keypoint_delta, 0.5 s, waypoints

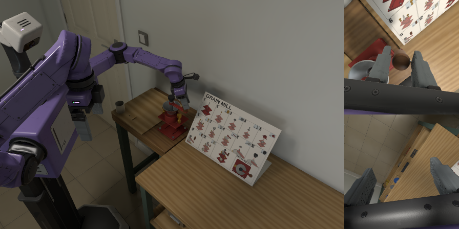R -216 484 525, 0 100 0, 7 0 100, 94. L 67 833 1039, 31 95 -1, -6 1 -100, 37. Base. Camera 1085, 0 66 75, 100 1 0

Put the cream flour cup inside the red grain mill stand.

R500500500 L486398502507500507503498507 B500500500
